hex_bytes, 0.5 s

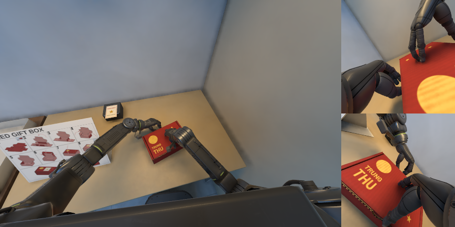R -1 638 296, 3 100 -5, -55 6 84, 81, tips 13 -7 104, 18 87 105, 3 91 105, -10 90 102, -23 87 86. L -81 670 392, 43 90 2, -72 36 -59, 13, tips 13 -26 105, 17 -52 105, 4 -52 105, -10 -53 102, -23 -55 92. Base. Head -6 52. Camera 1514, 0 79 61, 100 0 0

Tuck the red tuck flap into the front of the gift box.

8057F67F27FF7F68000007FF7CA7EE8008197FA8007EF8018008008008008008008057F97EA800800800D5F800800800800800800800800800800800800800800800800800800800800
